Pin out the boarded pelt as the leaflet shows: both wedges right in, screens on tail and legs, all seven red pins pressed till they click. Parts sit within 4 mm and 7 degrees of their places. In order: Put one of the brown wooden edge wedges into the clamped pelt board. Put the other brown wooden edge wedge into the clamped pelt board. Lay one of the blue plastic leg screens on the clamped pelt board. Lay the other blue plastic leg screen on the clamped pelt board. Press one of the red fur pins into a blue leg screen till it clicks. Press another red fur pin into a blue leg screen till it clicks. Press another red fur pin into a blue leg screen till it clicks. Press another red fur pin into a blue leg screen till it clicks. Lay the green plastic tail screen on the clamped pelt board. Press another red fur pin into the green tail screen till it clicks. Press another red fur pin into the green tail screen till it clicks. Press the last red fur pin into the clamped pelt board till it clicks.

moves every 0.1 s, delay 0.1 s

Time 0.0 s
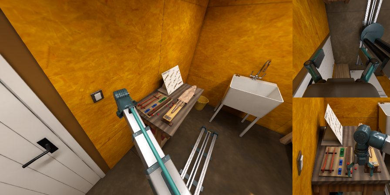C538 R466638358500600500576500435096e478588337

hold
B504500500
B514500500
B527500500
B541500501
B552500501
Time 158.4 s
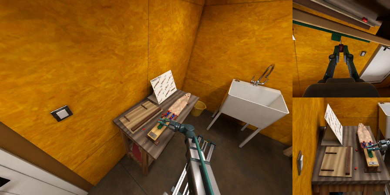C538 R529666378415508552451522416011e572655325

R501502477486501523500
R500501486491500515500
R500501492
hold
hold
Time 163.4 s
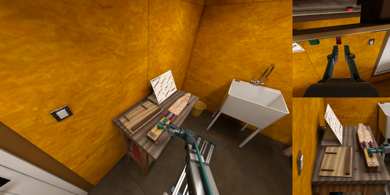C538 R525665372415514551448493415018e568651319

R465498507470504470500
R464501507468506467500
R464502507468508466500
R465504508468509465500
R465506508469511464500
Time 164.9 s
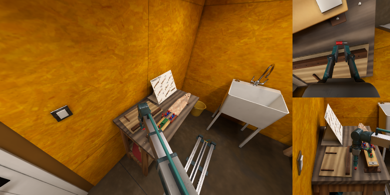C538 R494682381500600501416500446018e503626357

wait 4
R500500500500497500500
R501500500500492500500
R502500501499484500500
R503500501499475500500
R503500502500466500500
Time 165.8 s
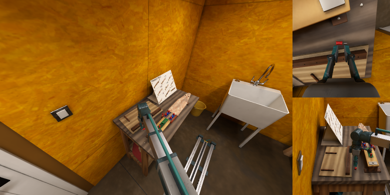C538 R494682381500600500422500438018e502626358

R504500502500459500500
R504500502500455500500
R505500503500453500500
R505500503500452500500
R505500503500452500500
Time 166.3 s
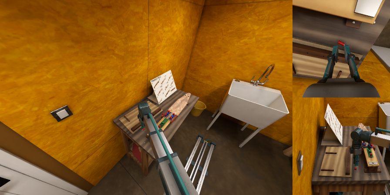C538 R496682382500600500467500406018e504626358

R505500502500452500500
R504500502500453500500
R504500502500456500500
R504500502500462500500
R503500502500470500500
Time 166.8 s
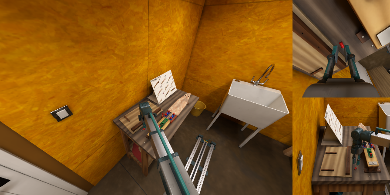C538 R496681381500600500527500404018e503625357

R502500501500479500500
R501500501500488500500
hold
hold
hold
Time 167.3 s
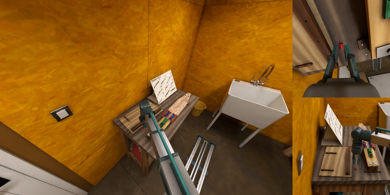C538 R498682383500600500550500413018e506626360

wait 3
R500503500500499500506
R500506500
R500511500500498500500
R500515500500497500500
R500519501500497500500
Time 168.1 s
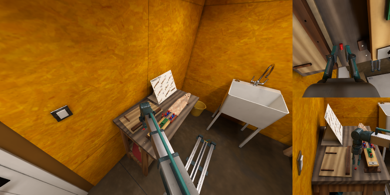C538 R498684383500600500551500414024e505627360

R500521501500497500500
R500519501
R500515500
R500511500
R500508500
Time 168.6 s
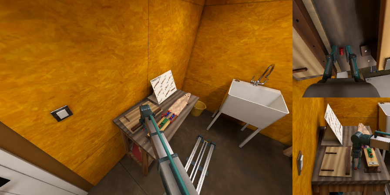C538 R496690381500600500552500415024e503632357

hold
hold
hold
hold
R500500500500500500476
hold
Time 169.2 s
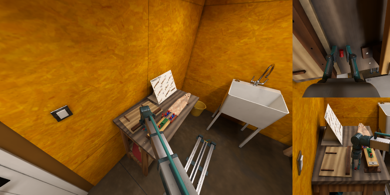C538 R496692381500600500552500415024e503634357

hold
hold
hold
hold
R500498500
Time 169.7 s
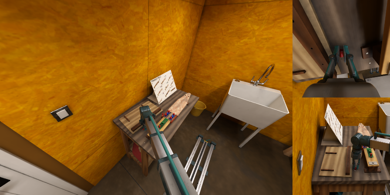C538 R496692381500600500552500415011e503634357

R500496500
R500492500
R500486500
R498481502
R495476506500501500500
